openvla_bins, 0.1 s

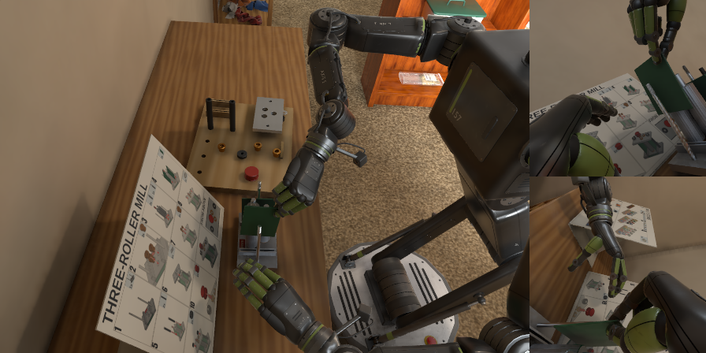R 28 71 805, -64 59 48, -2 62 -79, 0, tips 15 39 124, 17 51 125, 7 45 63, -10 42 56, -22 42 51. L -8 222 785, -57 -6 82, 44 82 37, 96, tips 15 12 123, 21 -106 124, 4 -106 125, -13 -107 122, -28 -104 102. Base. Camera 839, 5 -67 -74

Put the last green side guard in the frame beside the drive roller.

128 135 136 128 128 128 1 129 128 127 128 128 128 128 128 128 128 128 128 128 128 128 128 128 128 128 128 128 255 128 128 128 128 128 128 128 128 128 128 128 128 128 128 128 128 128 128
